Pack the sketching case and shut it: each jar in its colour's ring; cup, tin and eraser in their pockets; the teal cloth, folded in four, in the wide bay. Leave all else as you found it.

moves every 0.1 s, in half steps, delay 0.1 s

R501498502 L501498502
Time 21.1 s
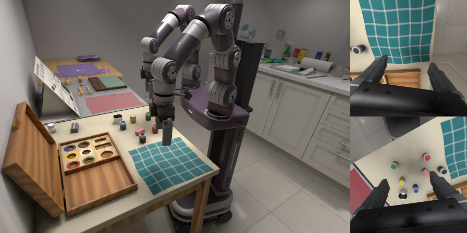C528 R474590471500600500530500405094e512500519 L494595389500600500530500405094e537501430

R501494502 L501494502
R501486502e500486500 L501484502e500486500
R502474503e500472500 L502472503e500472500
R502462503e500462500 L502462503e500462500
R501452502e501458502 L502452503e501458502
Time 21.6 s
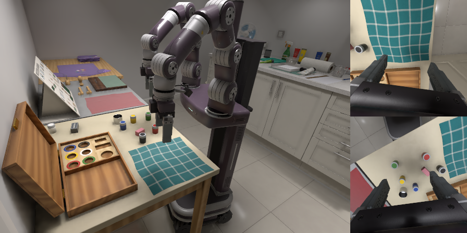C528 R474586471500600500530500405094e512497519 L494590389500600500530500405094e537498430

R501446502e502456503 L501446502e502456503
R502450503e501456502 L500450503e501456502
R501456502e500458500 L500454503e500456500
R501458502e500458500 L501456502e500458500
R501458502e500458500 L501458502e500460500
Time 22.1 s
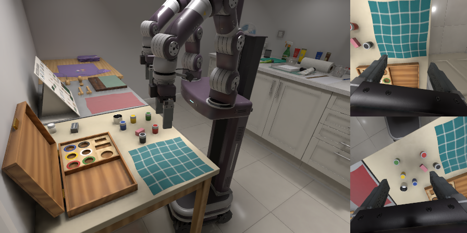C528 R474573471500600500530500405094e513485519 L494577389500600500530500405094e537486431

R501458502e500458500 L501458502e500458500
R501456504e500456500 L501454502e500456500
R501452504e501454502 L501452502e501456502
R501454502e500456500 L502454503e500456500
R501456502e500458500 L502456503e500456500
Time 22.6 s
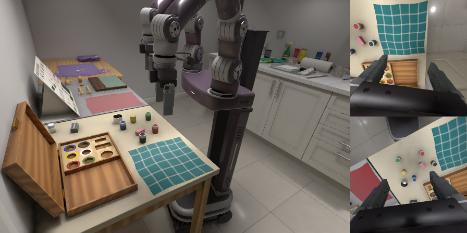C528 R474561471500600500530500405094e513472520 L494565389500600500530500405094e537475431

R501458502e500460500 L501458502e499458498
R501460502e500460500 L501458502e499460498
R501466502e499462498 L501464502e499462498
R502476503e498468497 L500476503e495468497
R502488503 L501488504
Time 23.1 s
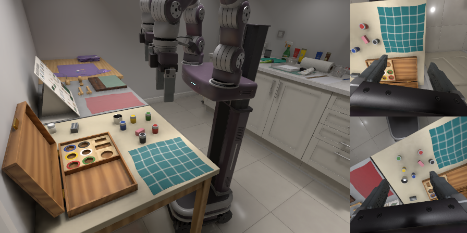C528 R474551471500600500530500405094e512461519 L494555388500600500530500405094e537463430

L502496503
hold
hold
hold
R502512519502498499500 L513508500
R504528537502496496495 L529520498500496500493
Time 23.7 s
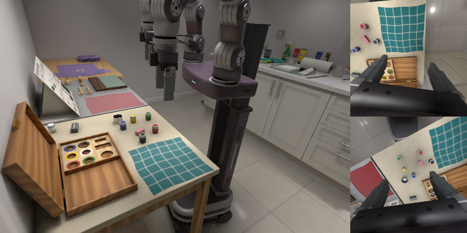C528 R474550471500600500530500405094e512459519 L494554389500600500530500405094e537461430

R508546558504488492500 L545534495500492500500
R510560571505478491494 L559546491500488500488
R511568578503472490500 L567554488498486501500
R512570582500472490494 L570556488497486500488
R512572582497472490500 L571558487499484498500
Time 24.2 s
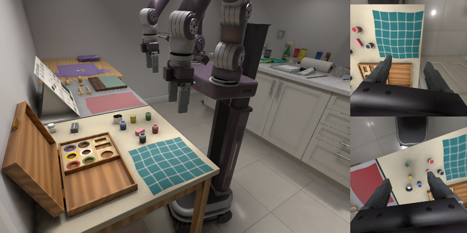C528 R476564487508600503544500410083e509461521 L507566386499600500538501408075e539463427

R509572582495472491494 L571558487499484498491
R509572579493472495500 L571558487499484498500
R511572578493472498495 L570558488499486498500
R511570575490472500500 L567554490499486498500
R510564571490474503496 L559548491499488498500
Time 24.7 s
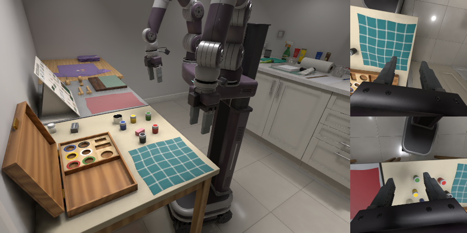C528 R478585509515599501566491425066e498466523 L526583382499600501551501414054e542468417

R507552563501478507500 L545536492499492498500
R505544555509482511496 L529522495
R508546552506482511500 L516510498
R511550555499480508497
R510542548492482506500
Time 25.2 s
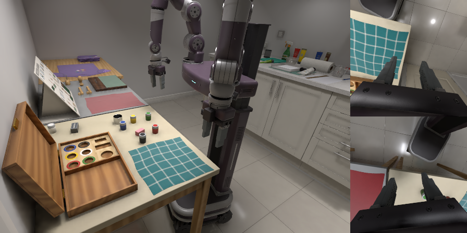C528 R480600525509600502580493441058e487474528 L537592380500600501556501417054e545472410

R510532538488486507500
R515526532485490507500
R515524529485490507500 L503498500
R514532537489486512500e547538537 Le499500498
R515538547494484515500e524536537 Le498500497
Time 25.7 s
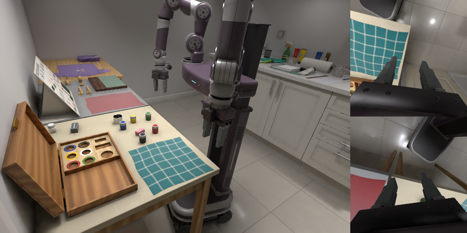C528 R483610536504599490588492453055e499485541 L537591380500600500556500417054e545472410

R515534544500488513500e509528531 Le498500497
R513526536502494509500
R509514521504498505500
R503504508
hold
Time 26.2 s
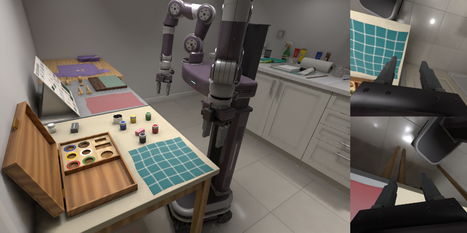C528 R486618545495599488592500461055e503493548 L537592380500600500556500417054e545472409

hold
hold
hold
hold
L501496502
hold
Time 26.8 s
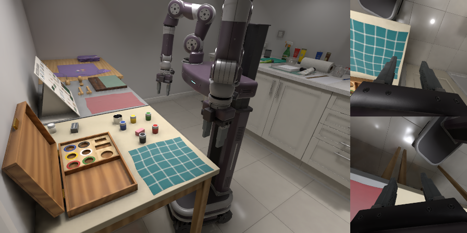C528 R487618545495599489592500461055e503493548 L537591380500600500556500417054e545472409

L500498503
hold
hold
B500500502
B501500511
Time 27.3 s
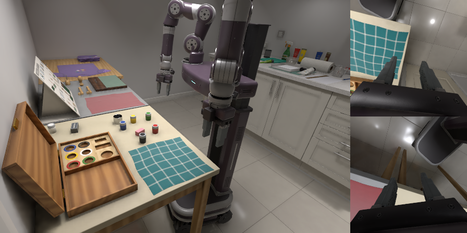C528 R487618545495599489592500461055e503493548 L537591380500600500556500417054e545472410

B502501524
B503502536
B504502547
B504502557
B505502565
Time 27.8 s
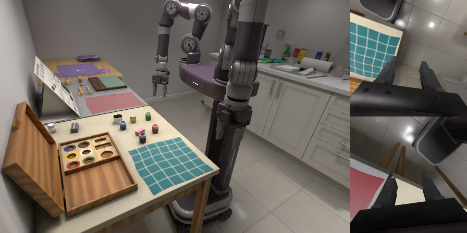C528 R480618535497599488596500473055e497493541 L551591377500600500566500425054e554472408

B506503571
B506503574
B505503575
B505503573
B506503569
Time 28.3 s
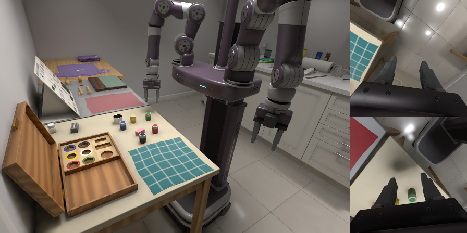C528 R471618510500599488600500500055e485493521 L582591378500600500584500446054e576472408

B505502563
B504502555
B504502544
B503501533
B501501520
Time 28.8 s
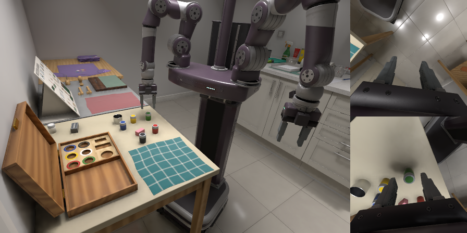C528 R469618490503599488598500521055e480493502 L605591383500600500594500465054e594472412

hold
hold
hold
hold
hold
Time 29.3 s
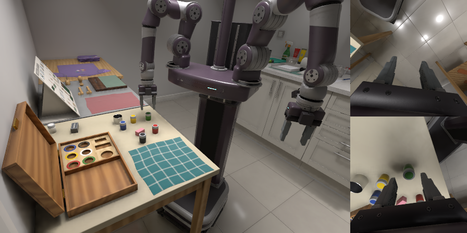C528 R469618488503599488597500523055e480493499 L608591385500600500594500467054e597472413

hold
R500502500
R502512499500498500500
R503524498500496500500
R503532498e483528491
R500532497e472526487
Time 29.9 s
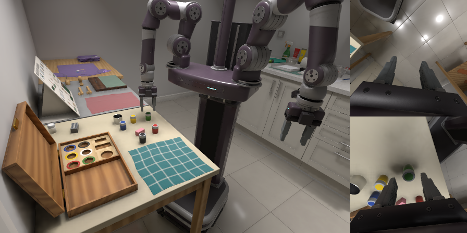C528 R469621487503599488597500525055e480495499 L608591385500600500594500467054e597472413

R497518500e482516494
R498504501e497504500
Re501500502
hold
hold
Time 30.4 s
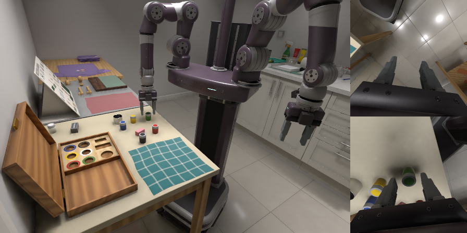C528 R469625487503599489597500525055e476499497 L607591385500600500594500467054e596472414

hold
hold
R501506502 L498506501
R501516502e500516500 L500516500e502514496
R500518500e497518500 L501516502e502518499
Re499510498 L500508503
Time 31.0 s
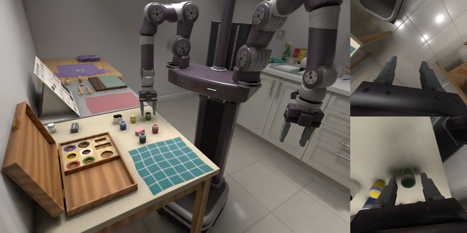C528 R470627487503599489597500525055e476501497 L607593384500600500594500467054e597474413

L498500501
hold
hold
R498500501500500500472
hold
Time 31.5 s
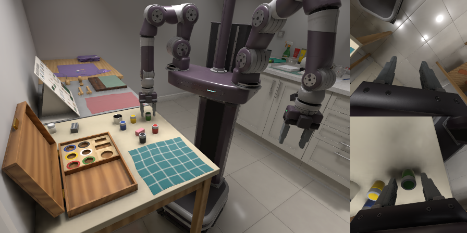C528 R470628487503599489597500525055e477502497 L607594385500600500594500467054e597475413

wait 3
R500498500500500500495
hold
hold
R500484500
R496470495
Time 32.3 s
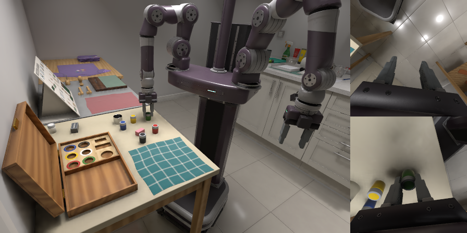C528 R469628487503599489597500525031e476502497 L607594384500600500594500467054e597475413

R489468473500500497500
R476470447
R465474423500500497500e466476438 Le498500501
R456478410500502497500
R454480404
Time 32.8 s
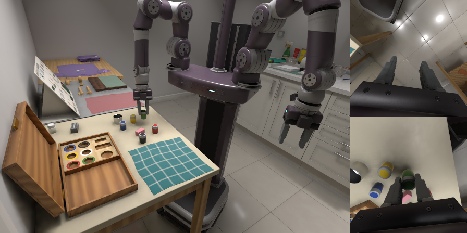C528 R463620473504599490597498525031e471494488 L607594385500600500594500467054e597475413

R454482404499504498500
R454484406 L501498502
R453488409
R453490409498502501500
R449490407498504501500
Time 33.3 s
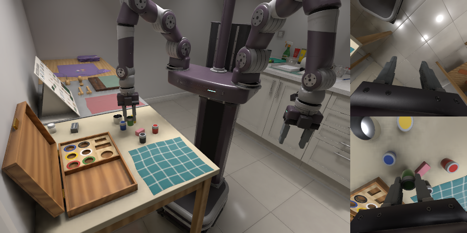C528 R451616447505599490597497522031e460491466 L607594384500600500594500467054e597475413

R445488406498504501500
R447488404498504501500
R448490406497504502500
R447492404497504502500
R448492403
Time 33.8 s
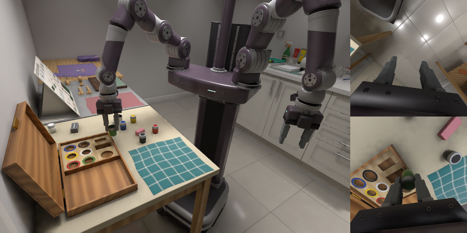C528 R437614421504599489598498519031e460497456 L607594384500600500594500467054e597475414

R447492404497504502500
R449494407
R454498416497502502500
R467508439
R480518465
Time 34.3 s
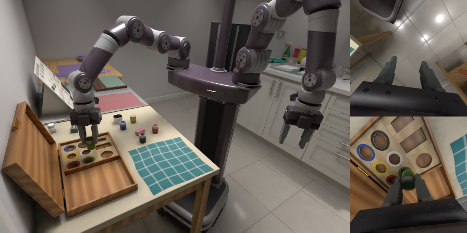C528 R425613396503599489599499517031e458514448 L607594384500600500594500467054e597475414

R490528485
R496532495
R498522501
hold
hold
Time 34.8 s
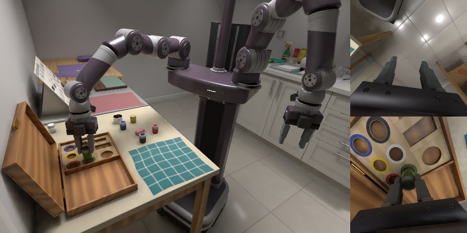C528 R423620392503599488599499517031e457525446 L607594384500600500594500467054e597475414

R500498503
hold
R501502502
R503506500
R506508501
R504510502
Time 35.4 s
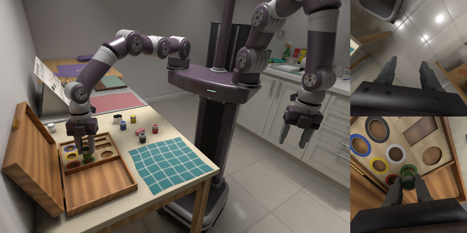C528 R423621392503599488599499517031e457526446 L607594384500600500594500467054e597475414

R502510503
R500508503
R500508503
R500508503
R500508503
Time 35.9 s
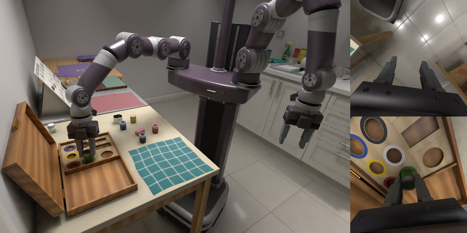C528 R424624392503599488599499517031e457529445 L607594384500600500594500467054e597475414

R500510503
R501510502
R501506502500500500510
R500502503500500500507
hold
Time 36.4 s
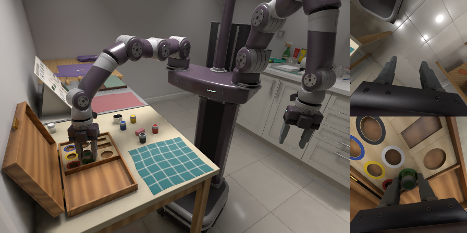C528 R424627392503599488599499517040e457531445 L607594384500600500594500467054e597475414

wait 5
R501496502
hold
hold
R501498504
hold
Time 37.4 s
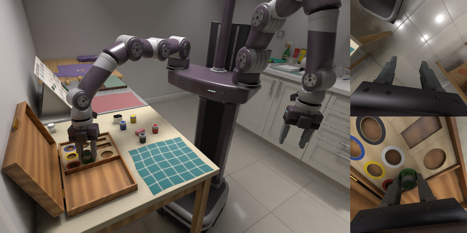C528 R424627392503599488599499517038e457531445 L607594384500600500594500467054e597475414

R500496503
R500480503
R500464503
R493464511500502500500
R481468518498506501500
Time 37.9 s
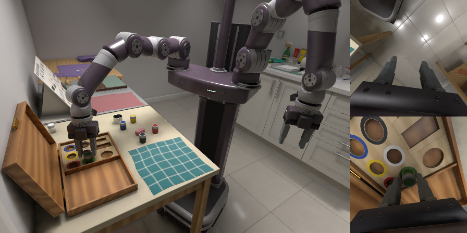C528 R424623392503599488599499517038e457527445 L607594384500600500594500467054e597475414

R468476528498514501500
R459484535498524501503
R451486541497532502500
R445488546497536505500
R443488548497536505500
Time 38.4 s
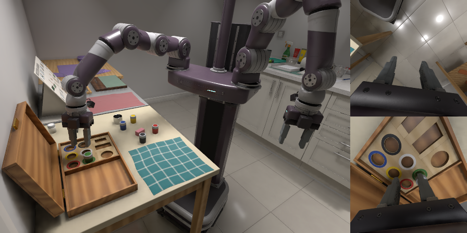C528 R414617400499599486600501499041e453520450 L607594384500600500594500467054e597475414

R442490549495536504505
R442492549494536505500
R442494549494536505500
R442494549495536504500
R441494547495536504504
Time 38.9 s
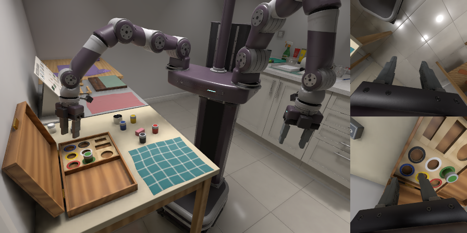C528 R398615412489598483593504465046e447517458 L607594384500600500594500467054e597475414

R442496549494536505500
R442496549494536505500
R442496549494536505500
R442498549494536505504
R442498549494538505500
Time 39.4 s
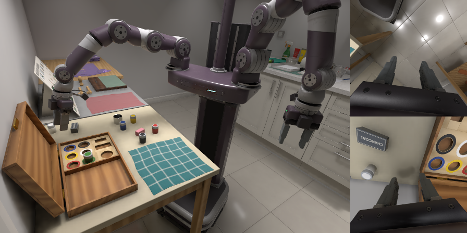C528 R381615425480596483576504435050e440519466 L607594384500600500594500467054e597475414

R442498549494536505500
R443498548492536506500
R443500548492534506500
R451502541494528505500
R462504533495520504500
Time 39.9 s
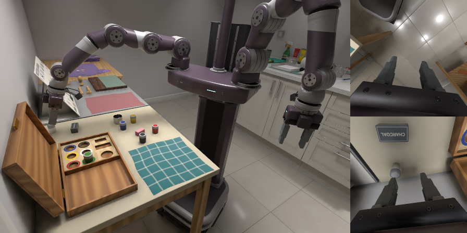C528 R365615438471594485549501413054e435524474 L607594384500600500594500467054e597475414

R475512523498512504500
R486518514
R495512507
hold
hold
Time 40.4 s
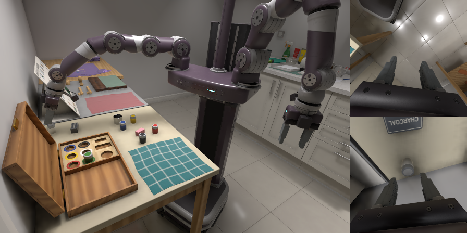C528 R358618444467594486539500408054e433531476 L607594384500600500594500467054e597475414

hold
R501498502
R501500502
R501510502
R501522502
R501530502
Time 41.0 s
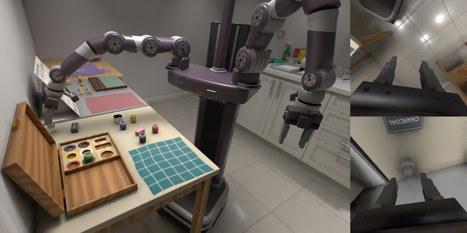C528 R358619444467593486540500408054e433532476 L607594384500600500594500467054e597475414

R501532502500500500500
R503530500
R501522502
R501512502
hold
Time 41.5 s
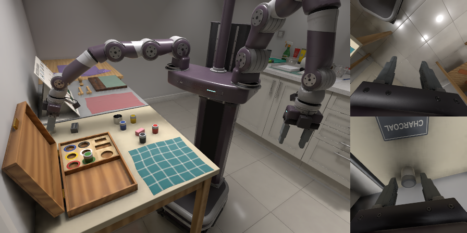C528 R358628444468594486540500408054e433540476 L607594384500600500594500467054e597475414

hold
R501496502500500500473
hold
hold
hold
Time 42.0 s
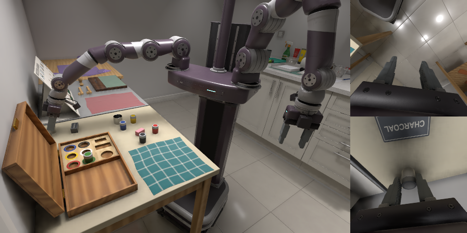C528 R358628444468594486540500408031e433541476 L607594384500600500594500467054e597475414

hold
R502498499500500500495
hold
R501498502
hold
R501496502
R503484500
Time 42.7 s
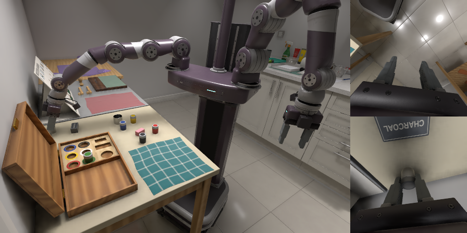C528 R358628444468594486540500408031e433541476 L607594384500600500594500467054e597475414

R506468498
R526460484500494500500
R551462467500490500500
R572464453502484499500
R585468443502480499500
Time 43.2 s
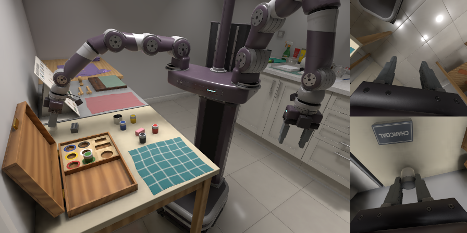C528 R365621438468593485544500410031e434529474 L607594385500600500594500467054e597475414

R589474439500480500500
R591480438500480500500
R591484438500478497500
R591486438500478497500
R592492439500478497500
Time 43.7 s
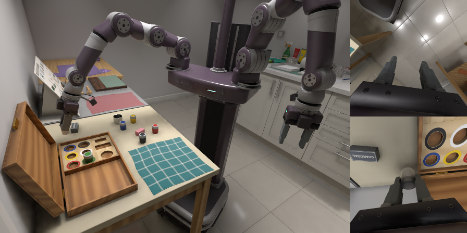C528 R390615422471593479561501421031e444512464 L607594384500600500594500467054e597475414

R591496438499478498500
R589500439499480498500
R580502444499482498500
R560514460499486498500
R535524477
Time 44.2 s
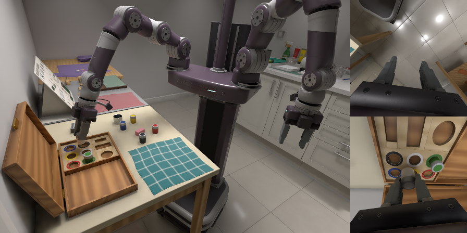C528 R413615406476593474574501433031e455507454 L607594384500600500594500467054e597475414

R517532489499498498500
R506534498
R501522502
hold
hold
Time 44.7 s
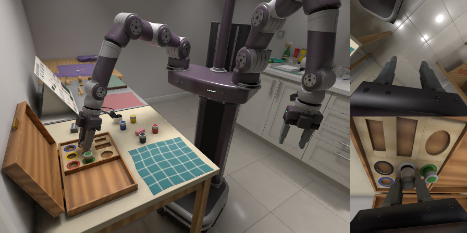C528 R416622404477594474575500434031e456512451 L607594384500600500594500467054e597475414

hold
R500498503
R498502504
R498506504
R500508503
